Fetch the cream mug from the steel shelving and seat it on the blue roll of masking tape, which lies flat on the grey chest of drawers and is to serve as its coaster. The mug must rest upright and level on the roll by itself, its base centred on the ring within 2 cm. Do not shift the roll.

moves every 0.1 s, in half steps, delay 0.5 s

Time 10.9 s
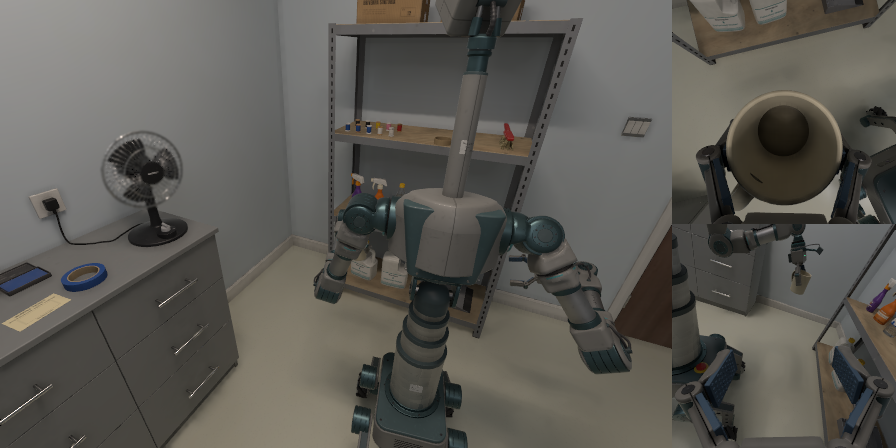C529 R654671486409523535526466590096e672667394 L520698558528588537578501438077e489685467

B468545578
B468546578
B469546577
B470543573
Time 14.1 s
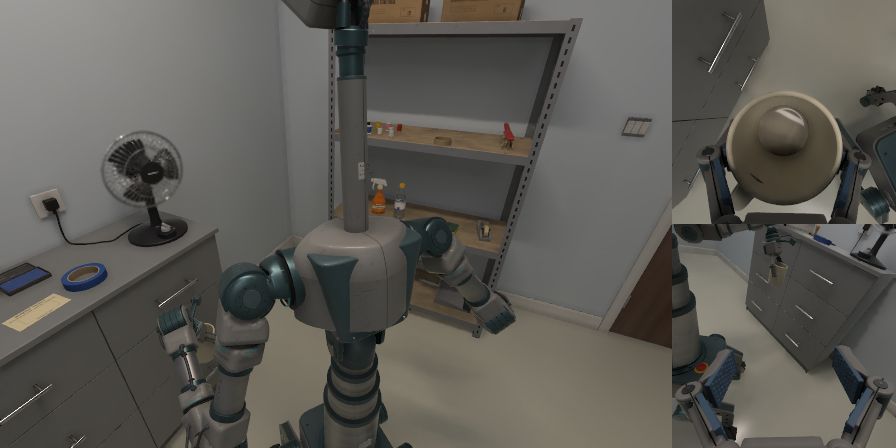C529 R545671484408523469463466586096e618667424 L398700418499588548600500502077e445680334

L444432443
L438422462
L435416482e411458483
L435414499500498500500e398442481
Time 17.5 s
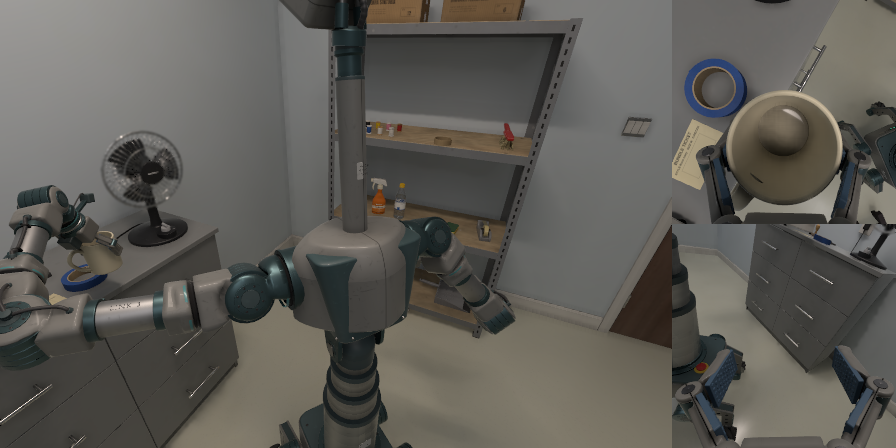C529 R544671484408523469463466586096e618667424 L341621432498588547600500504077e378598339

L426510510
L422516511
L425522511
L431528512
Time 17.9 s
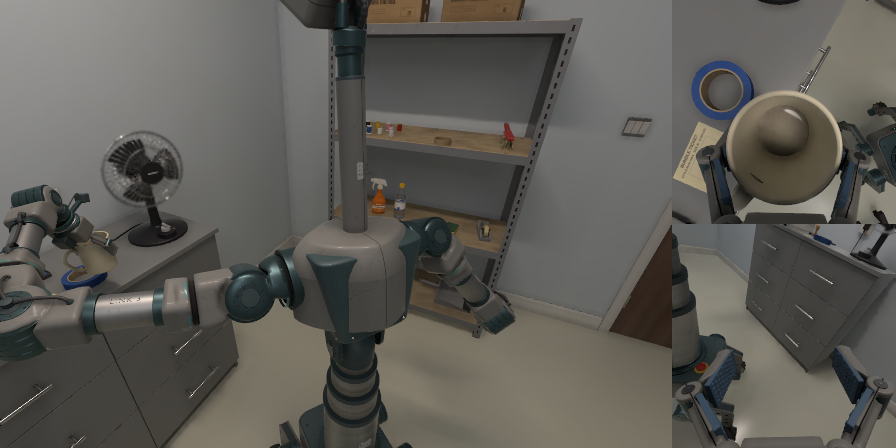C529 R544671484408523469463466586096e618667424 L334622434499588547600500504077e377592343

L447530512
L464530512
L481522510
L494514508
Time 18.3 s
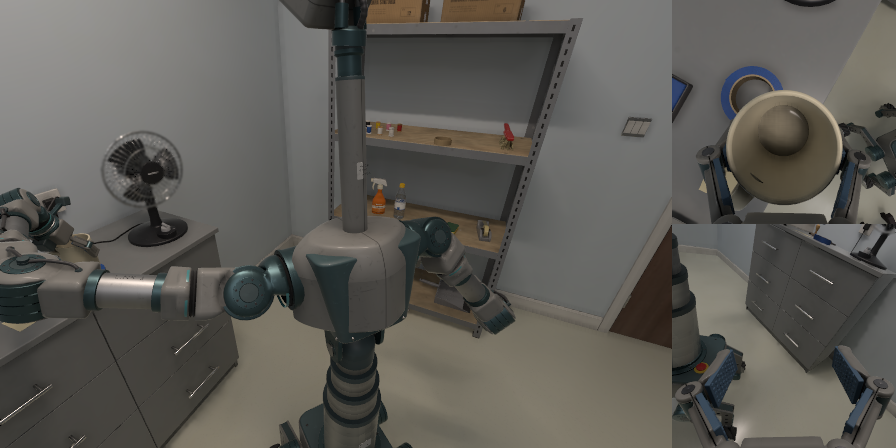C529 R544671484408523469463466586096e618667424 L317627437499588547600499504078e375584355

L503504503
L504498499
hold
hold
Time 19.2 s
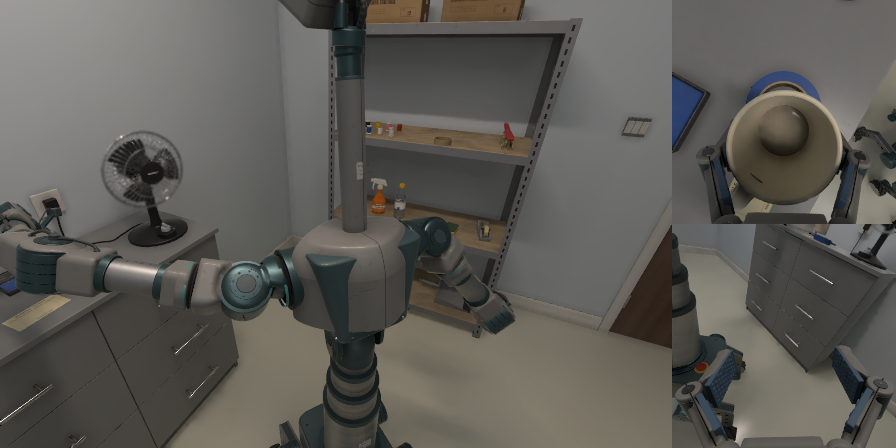C529 R544671484408523469463466586096e618667424 L308636440498588547600500504077e374585367

L503492509
L503494509
L503494509
L504494510
L506494509
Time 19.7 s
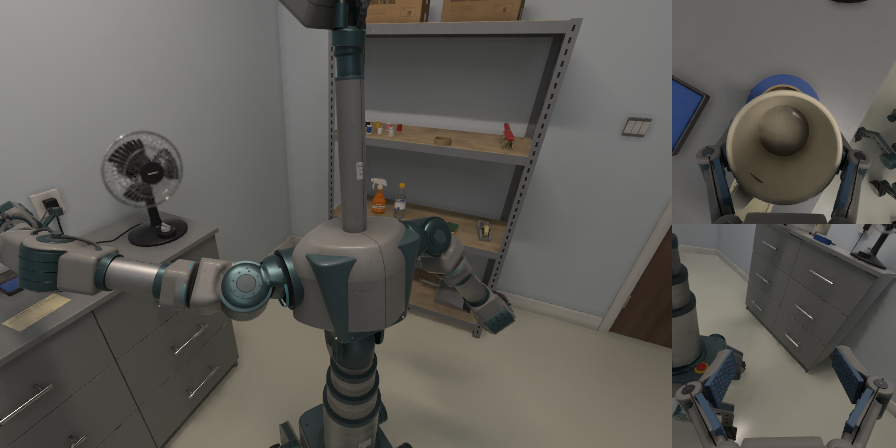C529 R544671484408523469463466586096e618667424 L308636442498588547600500504077e374585369

L504494507
L503496509
L503496509
L503498506
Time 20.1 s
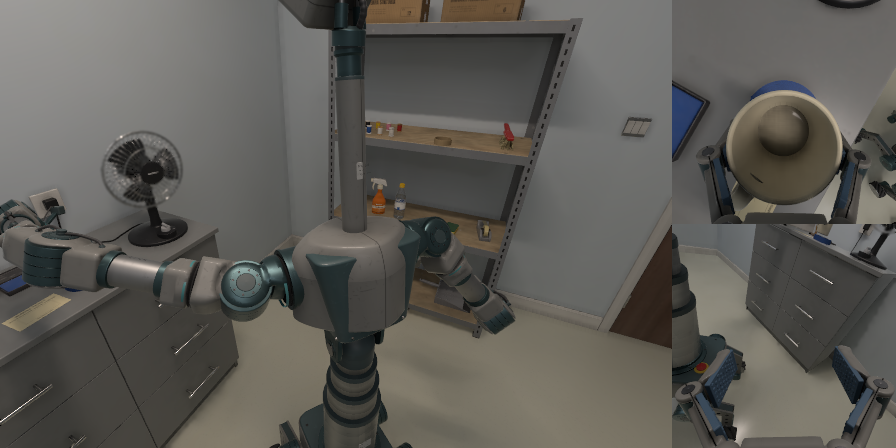C529 R544671484408523469463466586096e618667424 L307636444498588547600500504077e373584371

L504502501
L504504499
L503502497
L504500499
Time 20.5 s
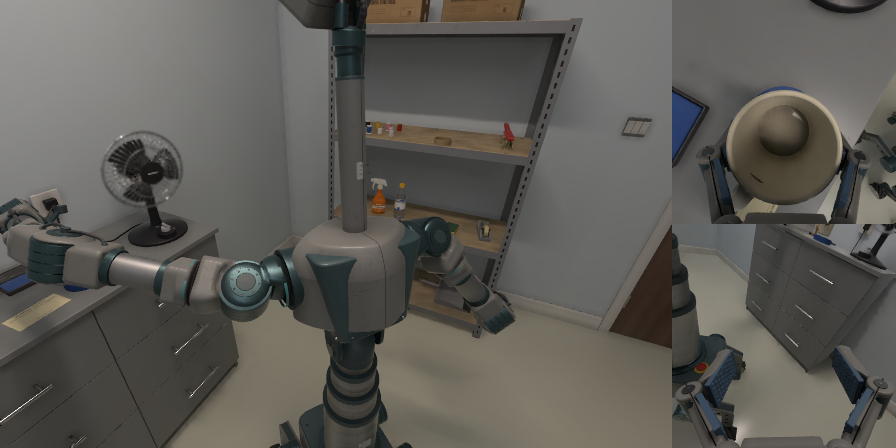C529 R544671484408523469463466586096e618667424 L307637446498588547600500504077e373585373

L504500499
L504502499
L503502497
L504502499
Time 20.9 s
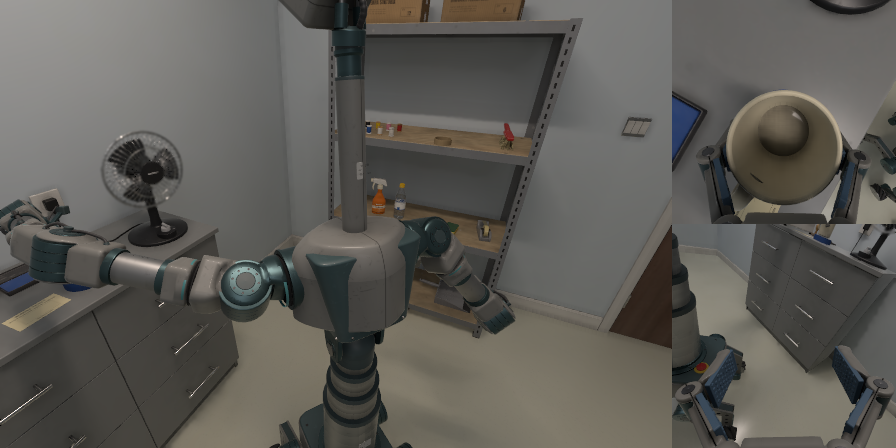C529 R544671484408523469463466586096e618667424 L307639447498588547600500504077e373585374

L504502499
L504502499
L503494497
hold
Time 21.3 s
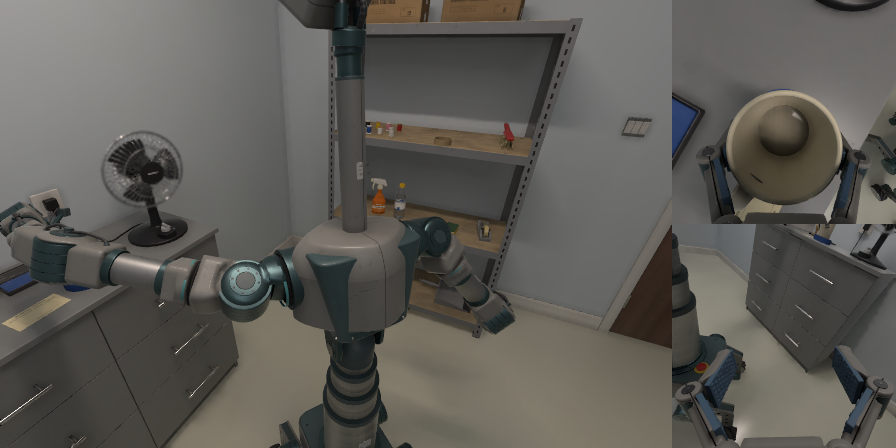C529 R544671484408523469463466586096e618667424 L307640447498588547600500504077e373586374

hold
hold
hold
hold
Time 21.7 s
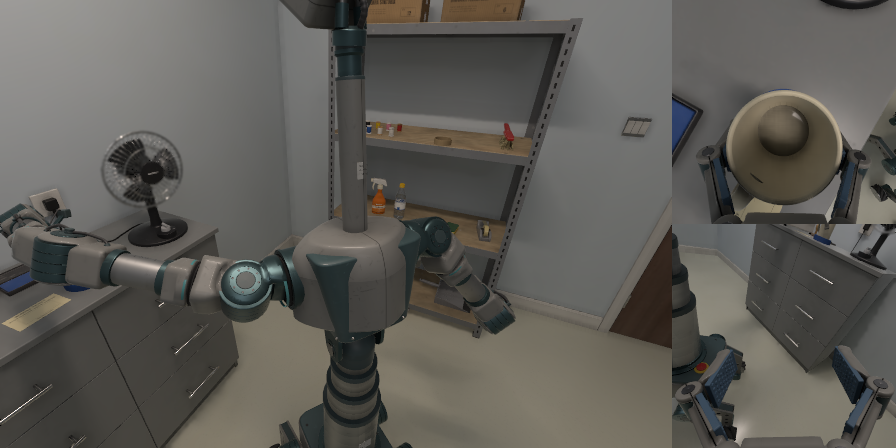C529 R545671484408523469463466586096e618667424 L307641447498588547600500504078e373586374

L504494499499494501500
L504496499500488503500
L503498497501484501500
L501498499501482499500
L501498499500484500500
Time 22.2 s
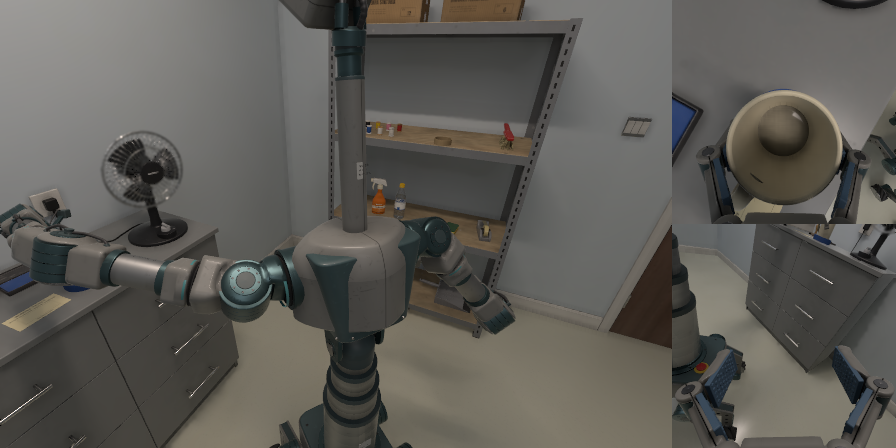C529 R544671484408523469463466586096e618667424 L307641447498588547600500504077e373586374

L501496499500488500500
L503496497
L504496499500498500500
hold
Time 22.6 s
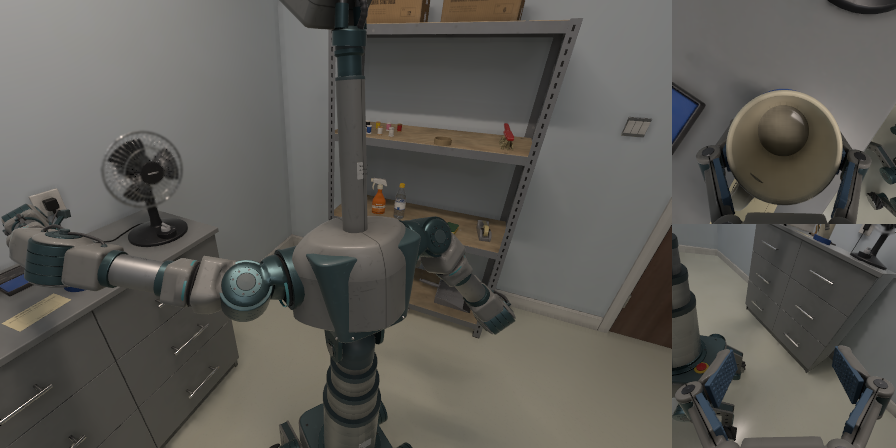C529 R544671484408523469463466586096e618667424 L307641447493588547599500515077e373585371

hold
L504494499
hold
hold
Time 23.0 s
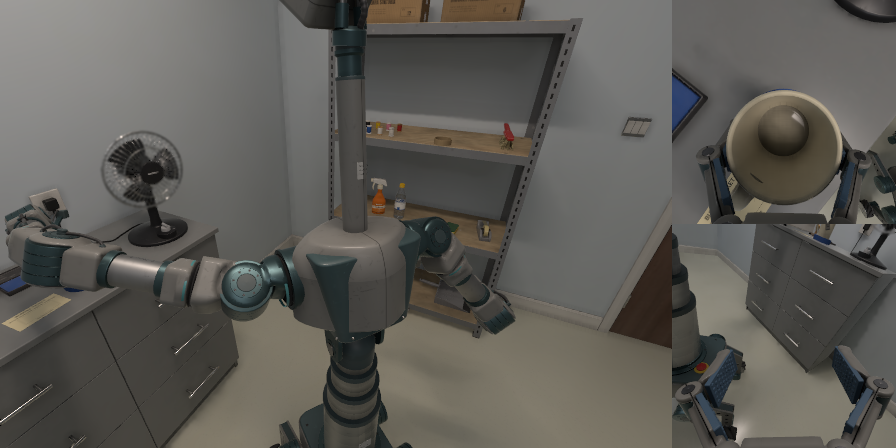C529 R544671484408523469463466586096e618667424 L307641447490588547598500521078e374584370

hold
L503496500500500500518
hold
hold
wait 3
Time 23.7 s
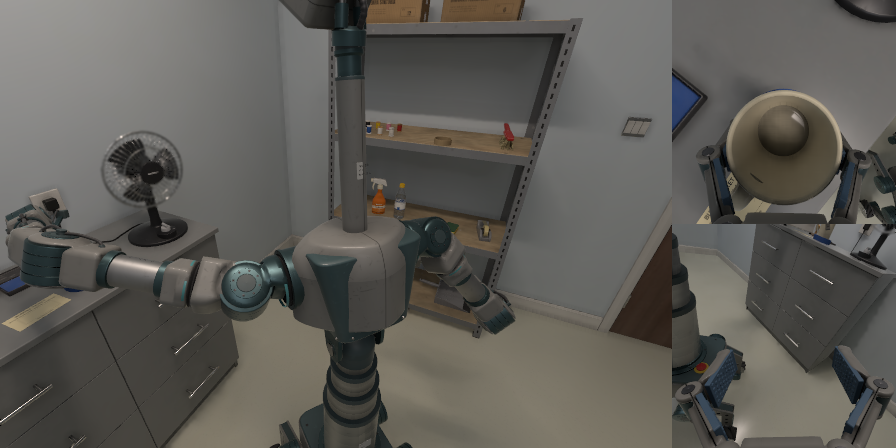C529 R544670484408523469463466586096e618667424 L307641447490588546598500521078e374584370

L503488494
L506474486
L509456478
L509436469
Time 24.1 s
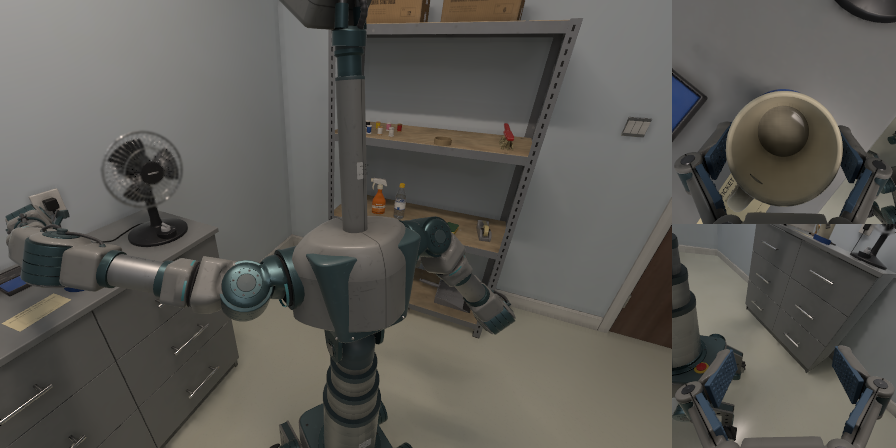C529 R544671484408523469463466586096e618667424 L307641447490588546598500521096e374584370

L511422462
L513412459
L512410461
L512416466
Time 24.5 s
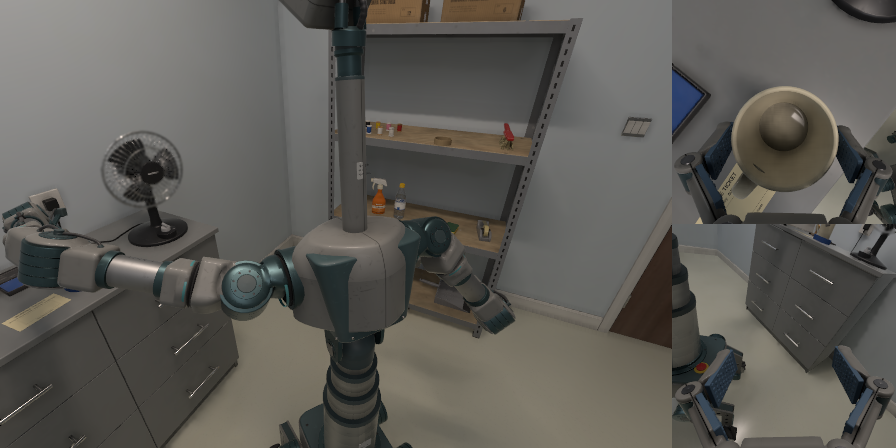C529 R544671484408523469463466586096e618667424 L308636445490588547598500521096e374583367

L510430473
L507448482
L504466487
hold
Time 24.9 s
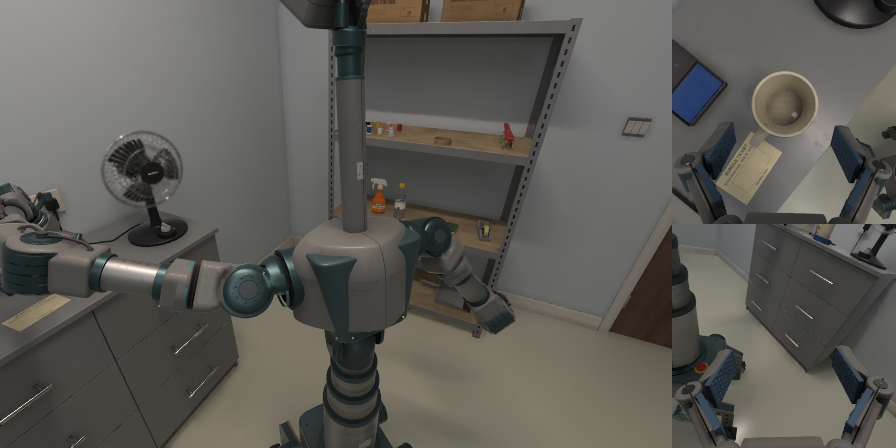C529 R544670484408523469463466586096e618667424 L309619436490588547598500521096e376578359

hold
hold
hold
L504494499
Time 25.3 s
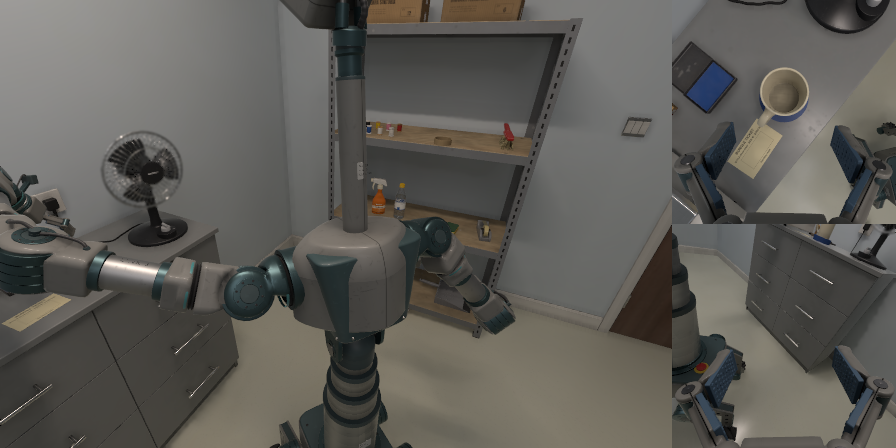C529 R544671484408523469463466586096e618667424 L310608432490588547598500521096e377575358

hold
hold
hold
hold
hold
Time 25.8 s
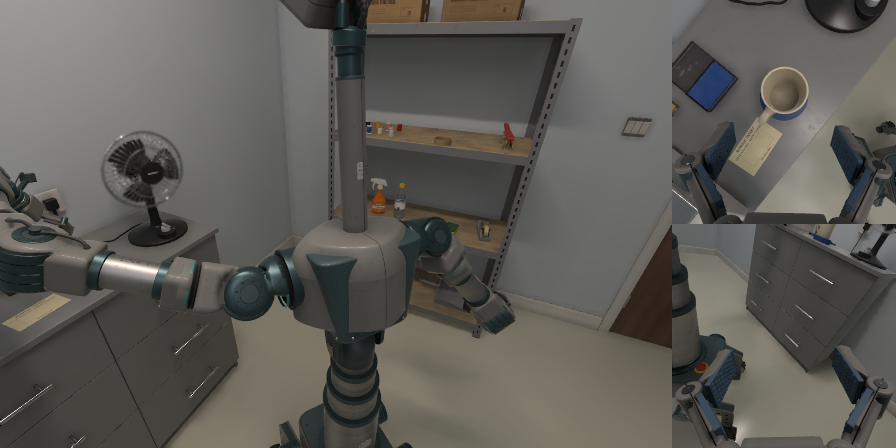C529 R544671484408523469463466586096e618667424 L310608432490588546598500521096e377575358

hold
hold
hold
hold
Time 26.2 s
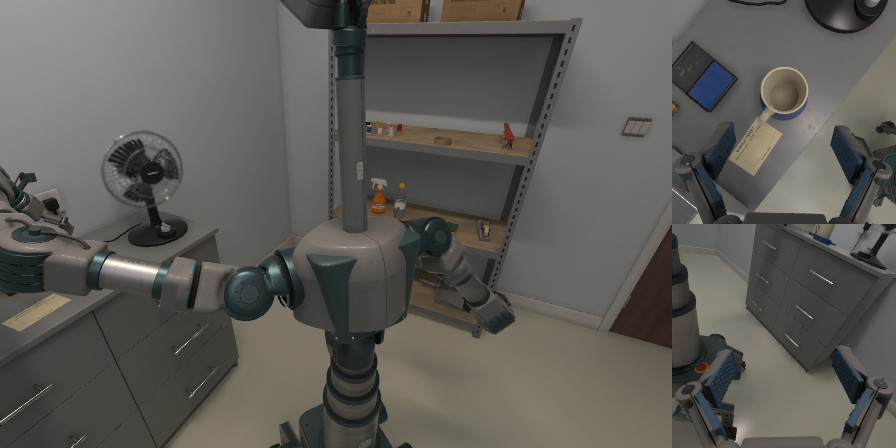C529 R544671484408523469463466586096e618667424 L310608432490588546598500521096e377575358

hold
hold
hold
hold
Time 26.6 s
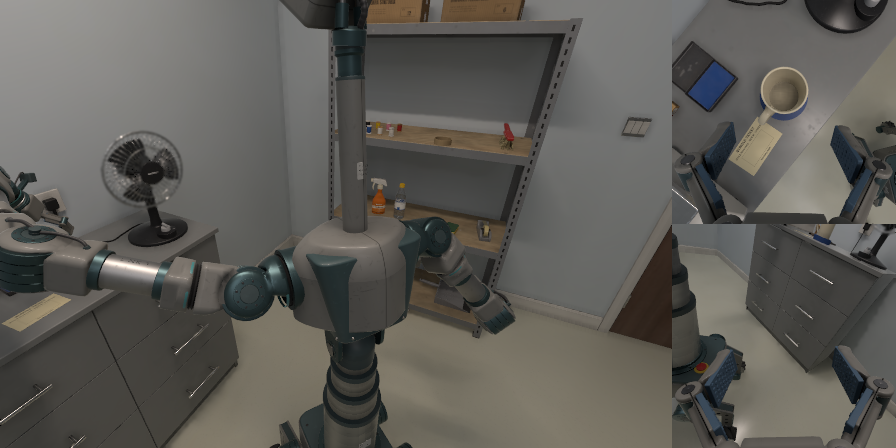C529 R544671484408523469463466586096e618667424 L310608432490588546598500521096e377575358

done
